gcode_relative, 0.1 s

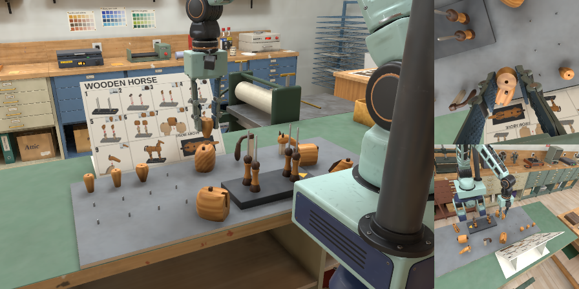R 491 161 193, 1 1 -100, 0 100 1, 34. Base. Camera -340 495 479, 85 -37 -37, -41 -91 -2

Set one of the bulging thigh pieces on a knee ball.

G91 G1 X-14.1 Y-13.5 Z10.9 A0.0 B0.0 C0.0 S24.8
